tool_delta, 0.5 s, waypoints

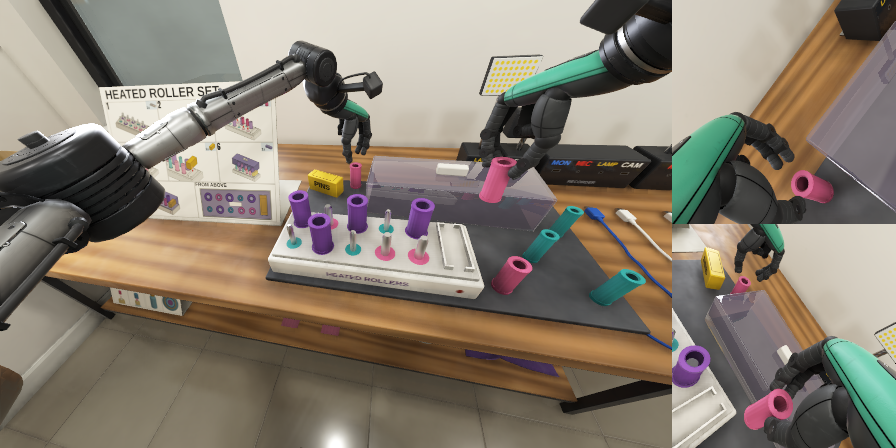R 230 171 294, 1 100 1, -26 -1 96, 23, tips 15 25 124, 24 62 126, 6 63 125, -10 42 56, -22 42 51. L 31 253 513, 0 100 1, -58 1 -81, 35, tips 15 -22 125, 23 -72 125, 6 -72 125, -10 -40 66, -22 -39 60. Base. Camera 357, -4 69 73, 100 6 0

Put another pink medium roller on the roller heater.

R624470511500501463485t503511497i498492497m500496499r499501499l501499500 L500500499500500500501t500500500i500499500m500500500r500500500l500501499 B500500500
